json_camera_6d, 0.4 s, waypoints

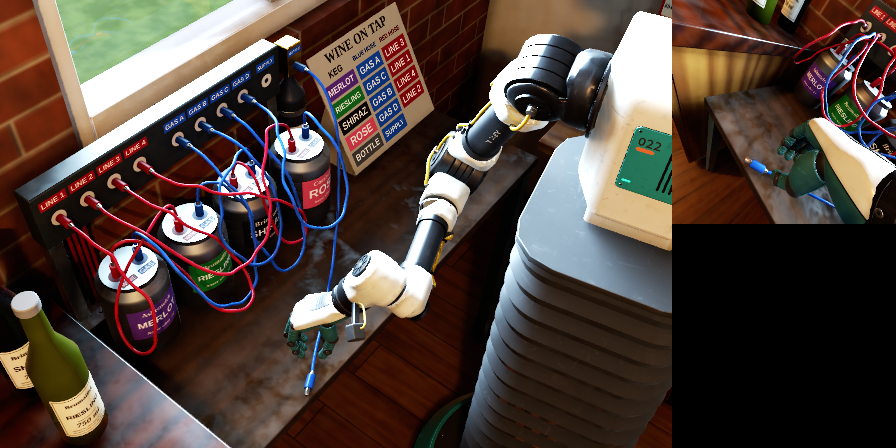R -43 229 1312, -2 76 66, -98 -14 12, 22, tips 15 28 124, 21 65 125, 4 65 125, -13 66 121, -28 68 109. Base. Camera 1187, 1 -69 -72
{"arm": {"position": [-0.043, 0.229, 1.312], "rotation": [-0.178, 0.642, -0.746, -0.984, -0.135, 0.118], "gripper": 0.022, "thumb": [0.015, 0.028, 0.124], "index": [0.021, 0.065, 0.125], "middle": [0.004, 0.065, 0.125], "ring": [-0.013, 0.066, 0.121], "little": [-0.028, 0.068, 0.109]}, "base": [0.000, 0.000, 0.000]}

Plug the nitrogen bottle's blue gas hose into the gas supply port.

{"arm": {"position": [-0.048, 0.287, 1.358], "rotation": [-0.198, 0.637, -0.745, -0.980, -0.150, 0.132], "gripper": 0.022, "thumb": [0.015, 0.028, 0.124], "index": [0.021, 0.065, 0.125], "middle": [0.004, 0.066, 0.125], "ring": [-0.013, 0.066, 0.121], "little": [-0.027, 0.067, 0.109]}, "base": [0.000, 0.000, 0.000]}
